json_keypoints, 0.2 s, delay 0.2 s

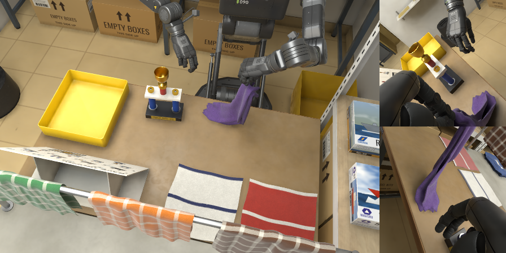R 335 -239 132, 6 4 -100, 79 61 7, 31, tips 15 24 124, 24 70 125, 6 70 125, -10 40 66, -22 39 60. L 510 -6 276, -1 -5 -100, 22 97 -5, 0, tips 16 -40 125, 23 -45 124, 6 -49 126, -10 -43 56, -22 -42 51. Base. Camera 1293 -112 1173, -53 -7 -84, -14 99 1
{"right": {"points": [328.4, -243.5, 252.0, 315.0, -254.0, 130.5, 355.2, -223.2, 134.0], "thumb": [14.9, 24.2, 124.2], "index": [23.7, 70.2, 125.2], "middle": [6.2, 69.7, 125.3], "ring": [-9.6, 40.3, 66.2], "little": [-21.5, 39.1, 59.7]}, "left": {"points": [511.4, -0.1, 396.1, 511.8, 3.4, 275.7, 507.5, -16.1, 276.8], "thumb": [15.6, -40.1, 124.9], "index": [23.0, -45.3, 124.0], "middle": [6.0, -49.4, 125.9], "ring": [-10.5, -42.9, 55.8], "little": [-21.9, -41.8, 51.0]}, "base": [0.0, 0.0, 0.000]}

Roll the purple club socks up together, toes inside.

{"right": {"points": [328.4, -243.2, 252.3, 315.0, -253.8, 130.8, 355.3, -222.9, 134.4], "thumb": [15.1, 23.9, 124.3], "index": [23.7, 70.4, 125.2], "middle": [6.1, 70.3, 124.9], "ring": [-9.7, 39.7, 65.8], "little": [-21.0, 39.1, 60.4]}, "left": {"points": [514.3, -0.5, 394.3, 514.8, 4.4, 274.0, 510.6, -15.1, 274.9], "thumb": [19.2, -75.1, 106.9], "index": [19.2, -33.6, 117.6], "middle": [4.1, -31.6, 114.9], "ring": [-10.7, -43.3, 55.6], "little": [-21.4, -41.7, 51.0]}}
